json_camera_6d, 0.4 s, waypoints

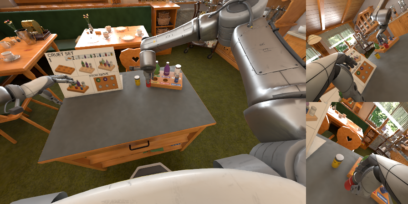R -32 -153 707, 0 60 80, 7 -80 60, 29, tips 15 28 134, 25 74 135, 7 74 135, -11 69 132. L -437 -48 518, 18 25 95, -38 91 -17, 104, tips 9 10 133, 25 -113 134, 6 -113 135, -11 -113 131. Base. Camera 1383, 0 -62 -79
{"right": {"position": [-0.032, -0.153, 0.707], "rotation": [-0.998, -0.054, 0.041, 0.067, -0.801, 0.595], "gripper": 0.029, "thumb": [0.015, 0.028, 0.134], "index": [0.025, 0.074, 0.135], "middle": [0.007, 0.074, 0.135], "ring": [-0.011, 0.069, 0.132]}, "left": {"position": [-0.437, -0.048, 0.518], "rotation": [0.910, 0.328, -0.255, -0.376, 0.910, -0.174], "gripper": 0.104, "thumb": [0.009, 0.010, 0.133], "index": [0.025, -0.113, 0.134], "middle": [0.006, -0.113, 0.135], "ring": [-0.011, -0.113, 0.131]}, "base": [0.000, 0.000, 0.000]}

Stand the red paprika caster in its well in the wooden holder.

{"right": {"position": [0.023, -0.183, 0.724], "rotation": [-0.992, -0.096, 0.077, 0.123, -0.795, 0.593], "gripper": 0.014, "thumb": [0.015, 0.037, 0.132], "index": [0.025, 0.067, 0.134], "middle": [0.007, 0.069, 0.134], "ring": [-0.011, 0.067, 0.132]}, "left": {"position": [-0.437, -0.048, 0.518], "rotation": [0.910, 0.328, -0.255, -0.377, 0.910, -0.174], "gripper": 0.104, "thumb": [0.009, 0.011, 0.133], "index": [0.025, -0.114, 0.134], "middle": [0.006, -0.113, 0.135], "ring": [-0.011, -0.114, 0.131]}, "base": [0.000, 0.000, 0.000]}
